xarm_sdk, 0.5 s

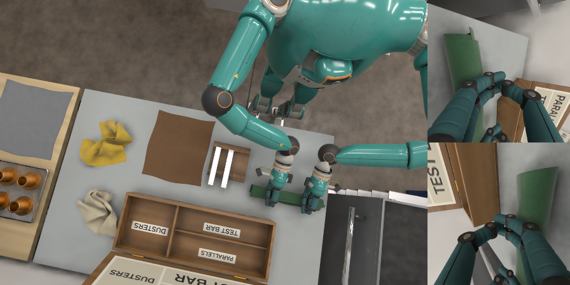R 608 -71 895, 85 1 -53, -53 1 -85, 0, tips 0 1 143, 12 0 144, -12 0 144. L 606 65 892, 85 -1 -53, 53 -2 85, 0, tips 0 0 142, 12 3 143, -12 4 144. Base. Camera 576 -295 1804, -16 -3 -99, -20 98 0
right.set_servo_cartesian([607.6, -71.2, 895.4, -122.0, 0.6, -90.0])
right.set_gripper_position(0)
right.move_thumb(0.0, 0.8, 143.0)
right.move_index(11.5, -0.2, 143.8)
right.move_middle(-11.5, -0.2, 144.0)
left.set_servo_cartesian([606.5, 65.2, 892.5, 122.3, -0.5, 89.2])
left.set_gripper_position(0)
left.move_thumb(0.0, 0.4, 142.5)
left.move_index(11.5, 3.3, 143.0)
left.move_middle(-11.5, 3.7, 144.2)
base.move(0.0, 0.0, 0.0)

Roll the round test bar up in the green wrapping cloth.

right.set_servo_cartesian([621.7, -72.0, 890.3, -121.8, 0.6, -90.0])
right.move_thumb(0.0, 20.0, 130.6)
right.move_index(11.5, -12.7, 136.5)
right.move_middle(-11.5, -12.3, 136.5)
left.set_servo_cartesian([619.8, 65.1, 886.3, 122.2, -0.4, 89.2])
left.move_thumb(0.0, -18.3, 129.8)
left.move_index(11.5, 13.2, 136.2)
left.move_middle(-11.5, 17.7, 136.0)
